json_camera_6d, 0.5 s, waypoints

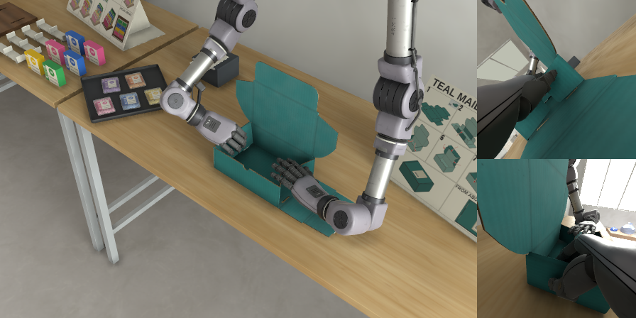R -2 -56 1626, 44 43 79, 75 30 -59, 9, tips 15 37 123, 22 61 125, 5 61 125, -12 61 121, -31 61 109. L 152 104 1529, -43 31 85, 39 91 -13, 29, tips 54 -104 75, 30 -143 97, 5 -154 102, -20 -145 98, -44 -123 85. Base. Camera 1915, 0 -74 -67
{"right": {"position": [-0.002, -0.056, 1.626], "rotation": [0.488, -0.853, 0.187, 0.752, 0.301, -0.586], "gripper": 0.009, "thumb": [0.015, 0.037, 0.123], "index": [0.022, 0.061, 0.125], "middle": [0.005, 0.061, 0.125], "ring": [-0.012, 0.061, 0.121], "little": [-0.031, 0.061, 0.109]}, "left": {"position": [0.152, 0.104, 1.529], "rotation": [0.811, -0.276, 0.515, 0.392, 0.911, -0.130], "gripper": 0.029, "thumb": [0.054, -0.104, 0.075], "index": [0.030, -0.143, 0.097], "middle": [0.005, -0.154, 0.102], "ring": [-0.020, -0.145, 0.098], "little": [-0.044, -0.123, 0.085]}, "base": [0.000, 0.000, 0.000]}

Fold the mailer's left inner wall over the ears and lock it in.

{"right": {"position": [0.000, -0.053, 1.633], "rotation": [0.532, -0.833, 0.151, 0.760, 0.392, -0.517], "gripper": 0.000, "thumb": [0.019, 0.063, 0.111], "index": [0.021, 0.047, 0.119], "middle": [0.005, 0.052, 0.120], "ring": [-0.012, 0.055, 0.119], "little": [-0.034, 0.060, 0.109]}, "left": {"position": [0.158, 0.111, 1.545], "rotation": [0.816, -0.278, 0.508, 0.410, 0.896, -0.169], "gripper": 0.014, "thumb": [0.055, -0.104, 0.074], "index": [0.027, -0.130, 0.110], "middle": [0.005, -0.153, 0.101], "ring": [-0.020, -0.144, 0.098], "little": [-0.041, -0.114, 0.094]}, "base": [0.000, 0.000, 0.000]}
